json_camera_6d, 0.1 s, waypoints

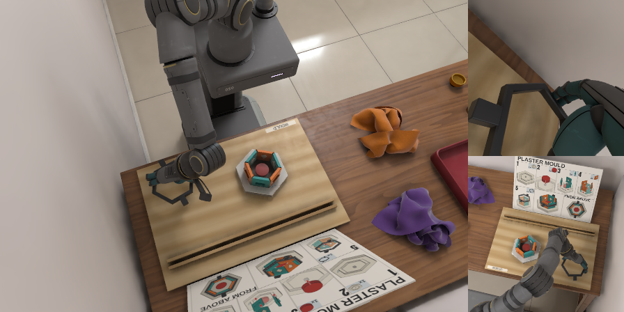R -167 70 858, -2 26 96, -100 4 -3, 81, tips 14 -20 98, 18 98 99, 3 97 101. Base. Camera 870, -1 -41 -91
{"arm": {"position": [-0.167, 0.070, 0.858], "rotation": [0.045, 0.964, -0.260, -0.999, 0.038, -0.034], "gripper": 0.081, "thumb": [0.014, -0.020, 0.098], "index": [0.018, 0.098, 0.099], "middle": [0.003, 0.097, 0.101]}, "base": [0.000, 0.000, 0.000]}

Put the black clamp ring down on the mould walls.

{"arm": {"position": [-0.104, 0.046, 0.830], "rotation": [0.372, 0.898, -0.235, -0.925, 0.339, -0.168], "gripper": 0.080, "thumb": [0.013, -0.015, 0.100], "index": [0.018, 0.089, 0.102], "middle": [0.003, 0.091, 0.103]}, "base": [0.001, 0.000, 0.001]}
